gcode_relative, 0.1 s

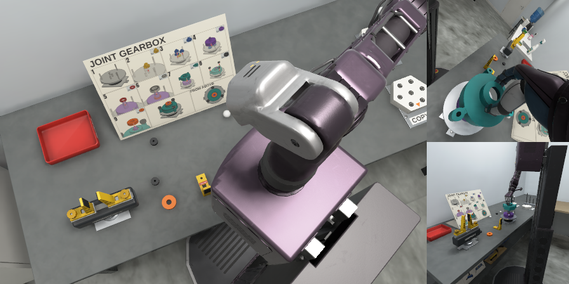R 155 -205 178, -1 1 -100, 43 90 0, 45, tips 12 8 104, 20 66 105, 5 65 105, -8 35 47, -18 35 43. Base. Camera 25 157 1207, 22 -23 -95, -73 -69 0

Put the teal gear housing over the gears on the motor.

G91 G1 X1.4 Y1.3 Z-8.6 A-0.2 B0.3 C0.5 S30.3
